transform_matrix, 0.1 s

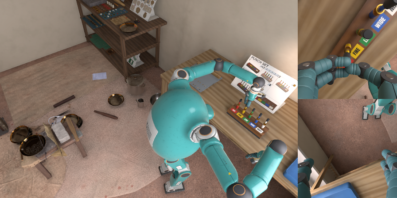R 276 -403 237, 0 0 -100, 0 100 0, 126, tips 0 -75 146, 12 74 147, -12 74 147. L 522 72 155, 4 3 -100, -54 -84 -5, 0, tips 0 5 125, 12 -3 126, -12 -3 129. Base. Camera -386 -714 1306, 14 65 -75, 98 -21 0
right matrix: -1.000 0.002 -0.004 0.276 0.002 1.000 0.003 -0.403 0.004 0.003 -1.000 0.237; gripper: 0.126; thumb: 0.000 -0.075 0.146; index: 0.012 0.074 0.147; middle: -0.012 0.074 0.147
left matrix: 0.838 -0.544 0.039 0.522 -0.546 -0.837 0.034 0.072 0.014 -0.049 -0.999 0.155; gripper: 0.000; thumb: 0.000 0.005 0.125; index: 0.012 -0.003 0.126; middle: -0.012 -0.003 0.129
base: 0.000 0.000 0.000

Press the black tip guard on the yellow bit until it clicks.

right matrix: -1.000 0.002 -0.001 0.277 0.002 1.000 0.002 -0.403 0.001 0.002 -1.000 0.238
left matrix: 0.838 -0.544 0.030 0.522 -0.545 -0.837 0.042 0.074 0.003 -0.052 -0.999 0.164; thumb: 0.000 0.001 0.125; index: 0.012 0.001 0.127; middle: -0.012 0.000 0.128
